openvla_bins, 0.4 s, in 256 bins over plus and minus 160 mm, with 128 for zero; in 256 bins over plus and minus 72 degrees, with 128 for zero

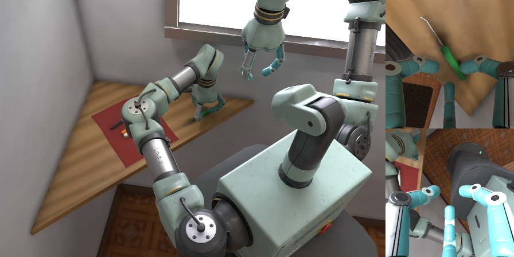R 151 -143 897, -4 61 79, 39 74 -55, 35, tips 0 -26 146, 22 13 147, -22 13 147. L 36 -56 1272, -4 60 80, -61 -65 46, 36, tips 0 26 132, 23 -13 133, -22 -13 133. Base. Camera 1858, 4 -61 -79

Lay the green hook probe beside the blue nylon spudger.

128 128 128 128 128 128 64 128 128 128 128 128 128 128 128 128 128 138 142 127 128 128 65 128 128 128 128 128 128 128 128 128 128 128 128
